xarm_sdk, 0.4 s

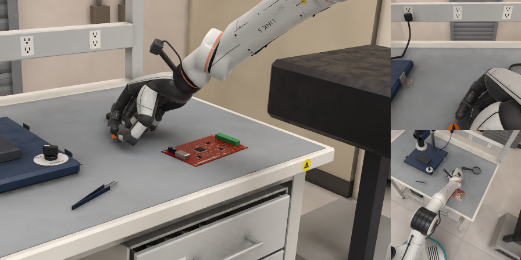R 519 673 7, -29 49 -83, 86 50 0, 11, tips 24 44 154, 25 91 155, 9 62 104, -14 57 92, -31 55 83. Camera -581 443 428, 94 5 -33, 7 -100 5
arm.set_servo_cartesian([519.3, 672.6, 7.2, -179.7, -34.3, 120.1])
arm.set_gripper_position(70)
arm.move_thumb(24.5, 44.0, 153.7)
arm.move_index(24.6, 91.5, 155.4)
arm.move_middle(8.8, 61.7, 103.9)
arm.move_ring(-14.2, 57.3, 92.0)
arm.move_little(-30.5, 55.3, 83.3)

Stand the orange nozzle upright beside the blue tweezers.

arm.set_servo_cartesian([516.7, 678.0, -0.1, -180.0, -33.6, 120.2])
arm.set_gripper_position(83)
arm.move_thumb(24.5, 41.7, 154.3)
arm.move_index(24.7, 91.5, 156.0)
arm.move_middle(8.9, 61.2, 104.9)
arm.move_ring(-14.2, 57.3, 93.4)
arm.move_little(-30.2, 55.7, 84.3)
